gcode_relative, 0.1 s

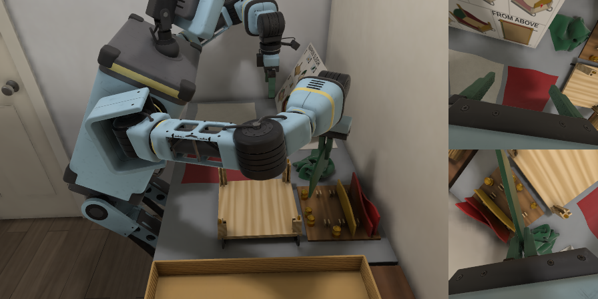R 558 -180 937, 0 -1 -100, -88 47 0, 6. L 437 129 1010, -1 1 -100, -1 -100 -1, 110. Base. Camera 318 -961 1527, -4 81 -58, 100 0 -7

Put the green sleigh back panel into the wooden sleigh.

T1 G91 G1 X-9.2 Y4.0 Z8.9 A-0.3 B-0.1 C-3.3 S0.0
